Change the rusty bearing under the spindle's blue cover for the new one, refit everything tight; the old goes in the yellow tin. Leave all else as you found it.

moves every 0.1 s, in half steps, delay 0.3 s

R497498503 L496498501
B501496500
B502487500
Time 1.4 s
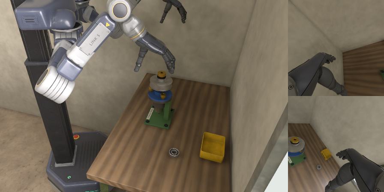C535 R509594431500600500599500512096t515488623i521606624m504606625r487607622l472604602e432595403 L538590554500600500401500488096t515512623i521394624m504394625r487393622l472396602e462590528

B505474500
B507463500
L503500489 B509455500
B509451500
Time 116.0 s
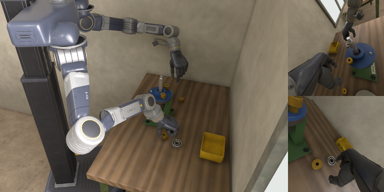C535 R530686441500600499599500512032t515514624i515579625m506543574r490540566l479539559e458621375 L541651511500600501469499595022t515479624i515428625m507457574r490460566l478461559e478609588

L481500485500518500500
hold
hold
hold
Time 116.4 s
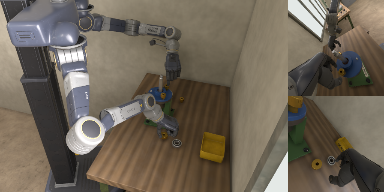C535 R530686441500600499599500512032t515514624i515579625m506543574r490540566l479539559e458620375 L532651502500600500503500600022t515479624i515428625m507457574r490460566l478461559e482610582

hold
hold
L498500501
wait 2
L494512502
L494526500
L496528501
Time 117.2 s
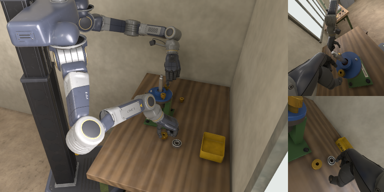C535 R530686441500600499599500512032t515514624i515579625m506543574r490540566l479539559e458621375 L532651502500600500504500600022t515479624i515428625m507457574r490460566l478461559e482610581

L496522501500500500500
L496514501
hold
hold
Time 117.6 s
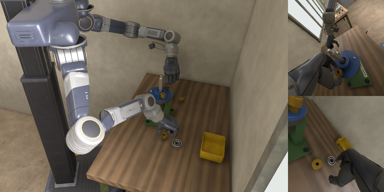C535 R530686441500600499599500512032t515514624i515579625m506543574r490540566l479539559e458621375 L531656502500600500504500600022t515479624i515428625m507457574r490460566l478461559e481613581

hold
Lt500495500i500505500
hold
Li500505500
Lt500496500i500505500
Li500505500
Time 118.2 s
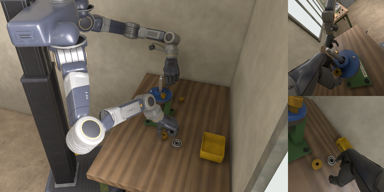C535 R530686441500600499599500512032t515514624i515579625m506543574r490540566l479539559e458621375 L531657502500600500504500600021t515478624i515429625m507457574r490460566l478461559e481614581

Lt500497500i500505500
Lt500496500i500501500
Lt501496499i501507498
L499498503t502483495i503519494m500500498r500500498l501500498
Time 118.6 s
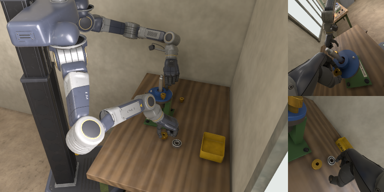C535 R530686441500600499599500512032t515514624i515579625m506543574r490540566l479539559e458621375 L531657502500600500504500600012t515473624i515435626m507457574r490460566l478461559e481614581

Lt503472489i506530487m500500497r500500497
Lt503469487i506533484m500500497l501499497
Lt503468487i507533484m500500497r500500497
Lt503469487m500500497r500500497l501500497
Lm500500497l500500498
Lm500500497r500500497l500500498
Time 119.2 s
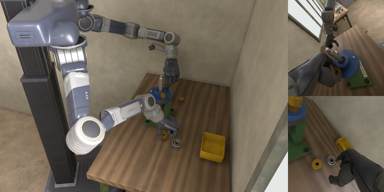C535 R530686441500600499599500512032t515514624i515579625m506543574r490540566l479539559e458621375 L531657502500600500504500600008t516470624i515437625m507456571r490460563l479461557e481614581

Lm500500497l500500498
hold
L499496503m500500497r500499498l500499498
hold
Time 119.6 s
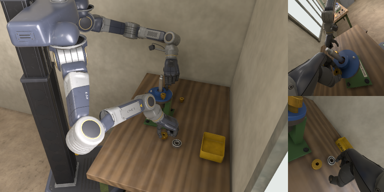C535 R530686441500600499599500512032t515514624i515579625m506543574r490540566l479539559e458621375 L531657502500600500504500600008t516470624i515437625m507456568r490460560l479460555e481614581

hold
L499496503500492500500m500499498r500499499l500499499
L499496503500482500500
L499496503500472500500e491496518
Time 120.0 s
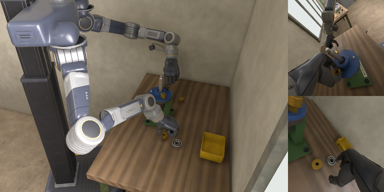C535 R530686441500600499599500512032t515514624i515579625m506543574r490540566l479539559e458621375 L531657502500600500504500600008t516470624i515437625m507456564r490459557l478459552e481614581

L499496503500464500500r499499499
L499496503500454500500
L499496503499442498500
L497496503499430498500e478518515
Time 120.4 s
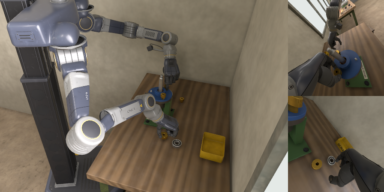C535 R530686441500600499599500512032t515514624i515579625m506543574r490540566l479539559e458621375 L531657502499600500488500599009t515470624i515437625m507455563r490458557l478459551e480614583

L497496503500418500500e479546494
L499496503500410500500
L499496503499412498500
L497494503499442498500
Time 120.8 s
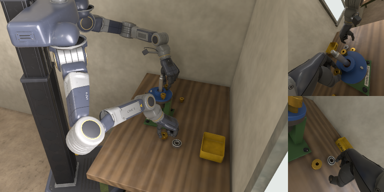C535 R530686441500600499599500512032t515514624i515579625m506543574r490540566l479539559e458621375 L531657502499600500444500583008t514469624i515437625m507455563r490458556l478459551e475615588

hold
hold
hold
Lt502482494i503519493
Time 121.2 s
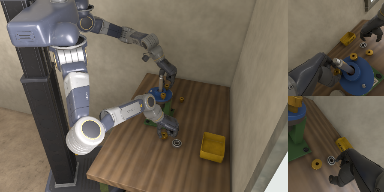C535 R530686441500600499599500512032t515514624i515579625m506543574r490540566l479539559e458621375 L531657502500600499410500545008t514470624i515437625m507455562r490458556l478459551e474622584

Lt500498500i500502500
Lt500501500i500499500
Lt500503500i500498500
L499498503t500503499i500498499
L499500503
Lt500502500
